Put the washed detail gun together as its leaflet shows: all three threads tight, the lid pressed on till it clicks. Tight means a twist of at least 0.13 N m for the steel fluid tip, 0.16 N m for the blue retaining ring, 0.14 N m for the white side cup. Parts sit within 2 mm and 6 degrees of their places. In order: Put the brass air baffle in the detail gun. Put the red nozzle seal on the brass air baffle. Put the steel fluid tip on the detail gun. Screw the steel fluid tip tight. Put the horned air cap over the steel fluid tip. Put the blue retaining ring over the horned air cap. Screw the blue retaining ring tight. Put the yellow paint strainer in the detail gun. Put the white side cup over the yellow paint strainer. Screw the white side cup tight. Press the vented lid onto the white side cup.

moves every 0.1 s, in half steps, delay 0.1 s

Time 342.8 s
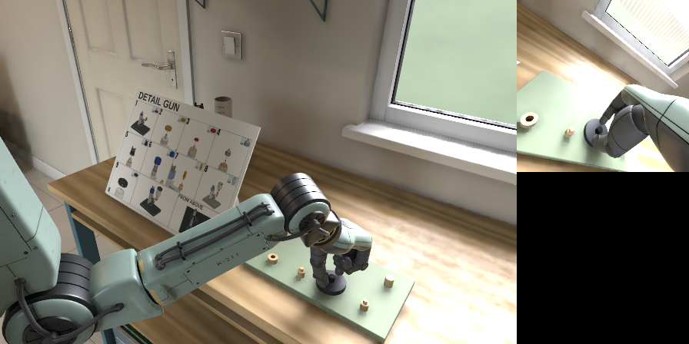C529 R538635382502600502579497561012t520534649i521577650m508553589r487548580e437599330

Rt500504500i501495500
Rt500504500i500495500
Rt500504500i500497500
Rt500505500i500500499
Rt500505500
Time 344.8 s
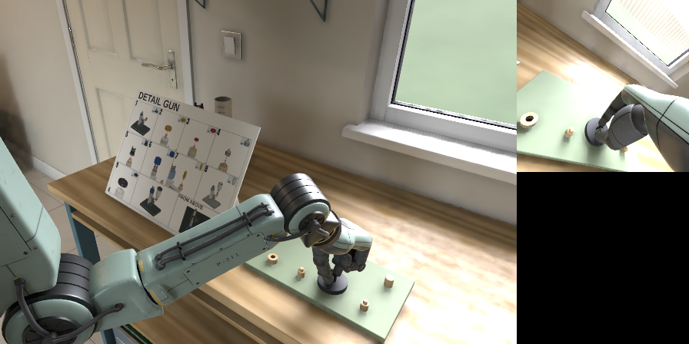C529 R538634382503600502579497561000t519546648i521573650m508553580r487549571e437599330

R500440510507498490500
R498420524514496485500t502513495m500501497r500501498
R497412540516494481500
R497414557516494481500r500502499
R495422571517494483500
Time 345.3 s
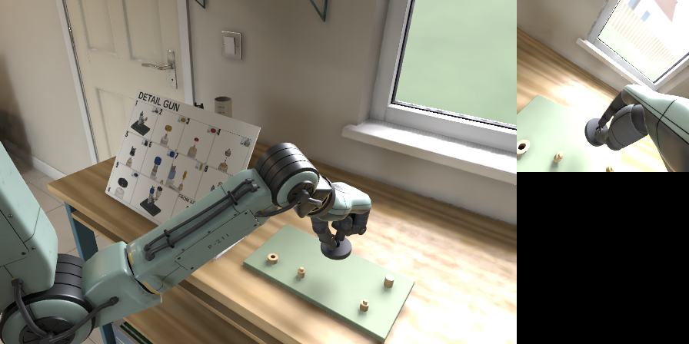C529 R538615389515598512575480563000t519546648i521573650m508554576r487551568e436599330

R494430579519494481500
R493438585519494481500
R490442587519492481500
R487446590517492483500
R484450589517494483500
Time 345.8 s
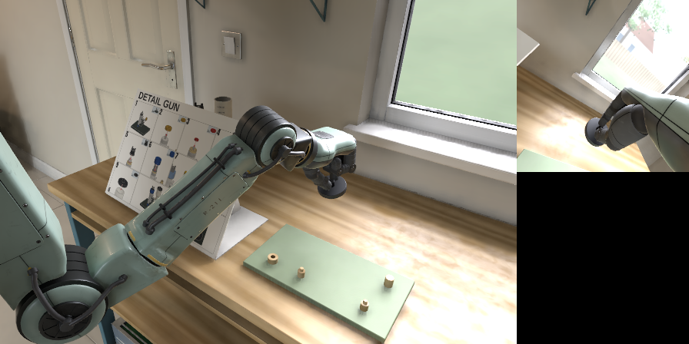C529 R536595415532590530565456562000t519546648i521573650m508554576r487552568e437598335

R482454590518492484500
R479456593516492485500
R476460595513492488500
R473462595511492492500
R470462594508492494500
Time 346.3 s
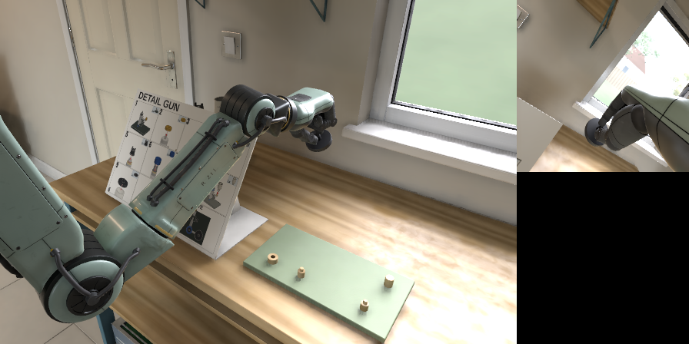C529 R530583441540581544554441560000t519546648i521573650m508554576r487552568e440596343

R466464595505492496500
R463466595500492500500
R459468595495492504500
R455470593492492509500
R451470591488492511500
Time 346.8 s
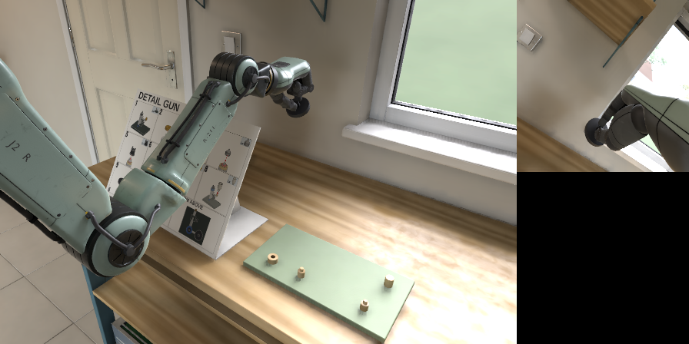C529 R520574468535582545551443565000t519546648i521573650m508554576r487552568e446590361

R444472589486492511500
R438476588484492512500
R433480584482492513500
R430484580481492514500
R422490573480492513500
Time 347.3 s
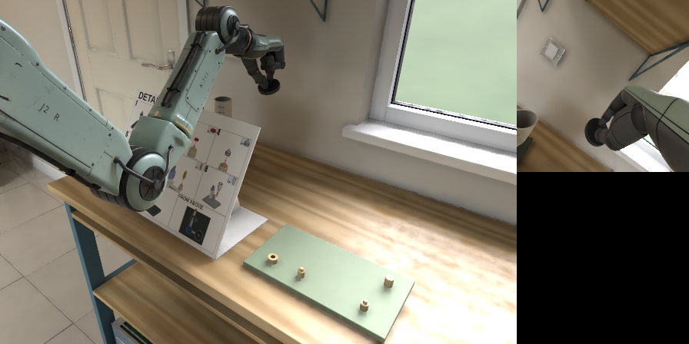C529 R502568491522592532552461576000t519546648i521573650m508554576r487552568e448577383

R416498567480492513500
R414510559478494514500
R413522547478494514500
R428532534478494514500
R457540519478494514500
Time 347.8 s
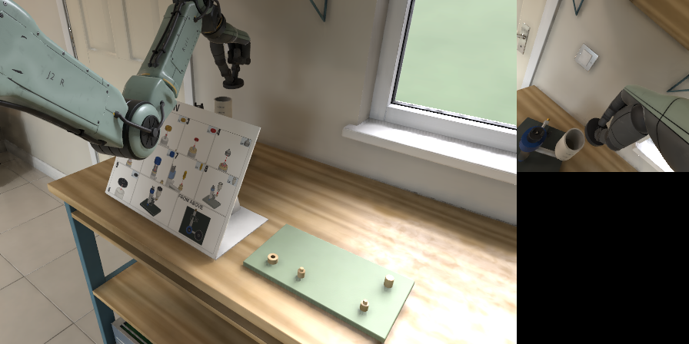C529 R479573505508599513550485585000t519546648i521573650m508554576r487552568e442565399

R482536509481494511500
R497524502489496508500
R500512500
R500504500498500501500
hold
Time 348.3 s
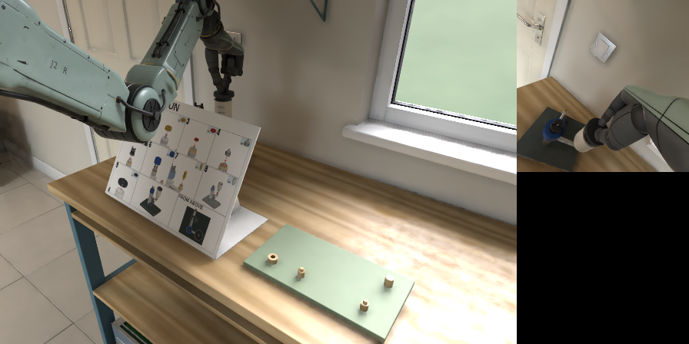C529 R476579506501600502548497587000t519546648i521573650m508554576r487552568e443561402

hold
hold
hold
R498502497503500498500
R496504495505500496500
R496506495503500498500
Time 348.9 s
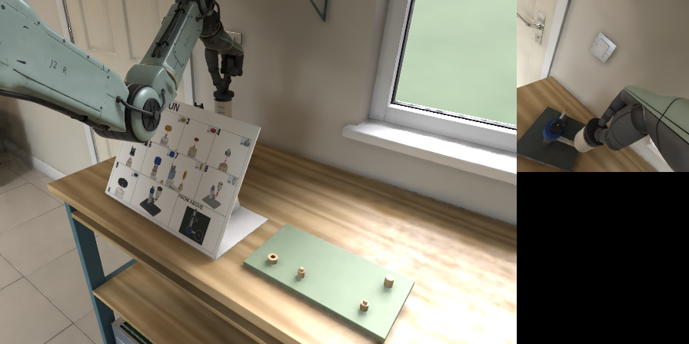C529 R476580506502600504548496587000t519546648i521573650m508554576r487552568e442563401

R498506497503500498500
R499512498
R500512500
R500510500
R500512500
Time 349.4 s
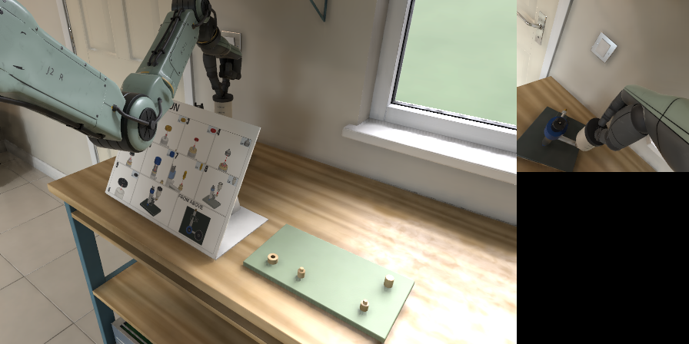C529 R475582505504600506548493587000t519546648i521573650m508554576r487552568e441564399

R500514500
R500514500
R500522500
R501526502t502512496i502487495
R501526502
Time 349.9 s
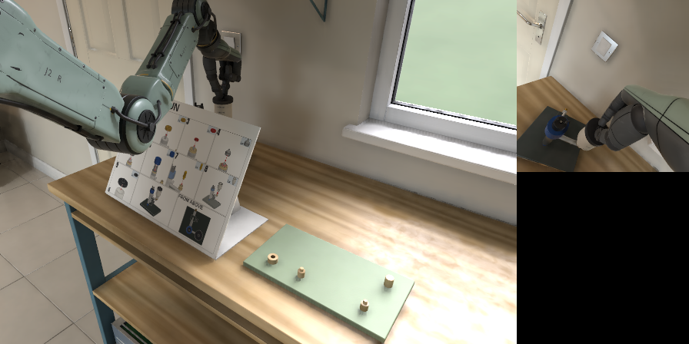C529 R475583505504600506548493587000t519547648i521573650m508554576r487552568e441565399

hold
hold
R501518502
R501510502
R501502502
R501496502
